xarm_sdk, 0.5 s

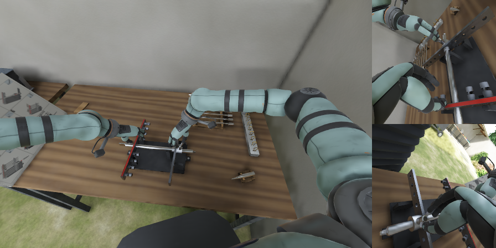R 420 -88 133, 2 -1 -100, -29 96 -2, 19, tips 11 22 105, 18 53 105, 3 54 105. L 478 84 137, 21 -1 -98, -15 99 -4, 26, tips 12 -20 104, 18 -59 105, 3 -59 105. Base. Camera 93 -22 648, 62 -17 -76, -25 -97 1
right.set_servo_cartesian([419.7, -87.7, 133.3, -178.8, 1.1, -163.0])
right.set_gripper_position(197)
right.move_thumb(10.7, 22.0, 105.0)
right.move_index(18.0, 52.6, 104.8)
right.move_middle(3.4, 53.9, 105.3)
left.set_servo_cartesian([477.6, 83.8, 137.0, -177.7, 12.2, -171.2])
left.set_gripper_position(272)
left.move_thumb(12.3, -20.5, 104.3)
left.move_index(17.8, -59.0, 105.1)
left.move_middle(3.3, -58.9, 105.2)
base.move(0.0, 0.0, 0.0)

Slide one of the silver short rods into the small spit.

right.set_servo_cartesian([418.4, -82.5, 118.9, -179.7, -0.3, -218.8])
right.set_gripper_position(67)
right.move_thumb(16.3, 26.5, 105.0)
right.move_index(17.0, 55.8, 106.0)
right.move_middle(3.4, 54.0, 105.4)
left.set_servo_cartesian([479.7, 84.3, 135.7, -177.7, 12.0, -171.2])
left.set_gripper_position(275)
left.move_thumb(12.4, -21.2, 104.3)
left.move_middle(3.3, -58.7, 105.1)
base.move(0.1, 0.0, 0.0)
